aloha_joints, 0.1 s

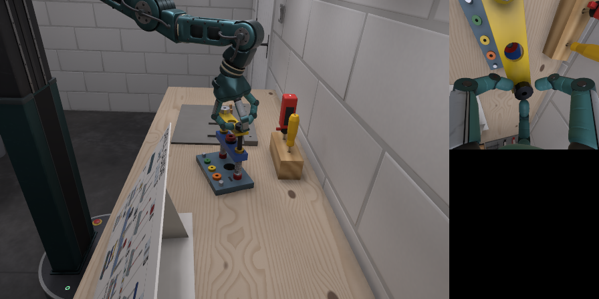R joints 29 62 29 -3 -113 -9, 593 -277 185, 29 -10 -95, 89 -33 31, 40, tips 0 -28 136, 25 14 137, -24 14 136. Torso joints 812. Base. Camera 500 -1008 547, 6 86 -51, 100 -4 4
[0.497, 1.085, 0.497, -0.057, -1.967, -0.162, 0.27, 0.000, -0.028, 0.136, 0.025, 0.014, 0.137, -0.024, 0.014, 0.136, 0.812, 0.000, 0.000, 0.000]

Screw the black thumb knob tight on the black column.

[0.492, 1.075, 0.522, -0.253, -1.898, -0.703, 0.27, 0.000, -0.029, 0.137, 0.025, 0.014, 0.137, -0.024, 0.014, 0.136, 0.812, 0.000, 0.000, 0.000]
